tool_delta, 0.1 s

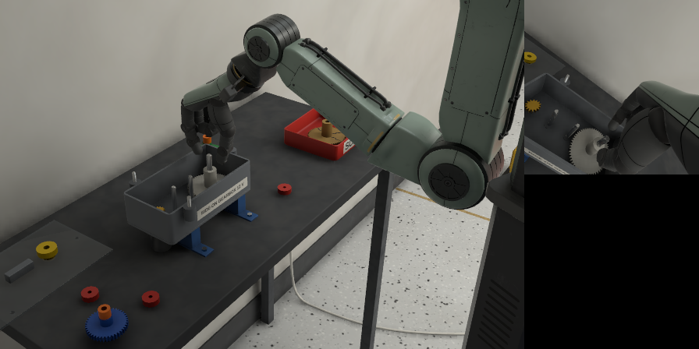R -98 592 1034, -1 100 0, -80 -1 60, 20, tips 19 29 149, 20 84 150, 8 52 89, -13 48 79. Camera 1528, 0 53 85, 100 0 0

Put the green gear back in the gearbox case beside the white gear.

R492508475500500500501t500500500i500500500m500500501r500500500
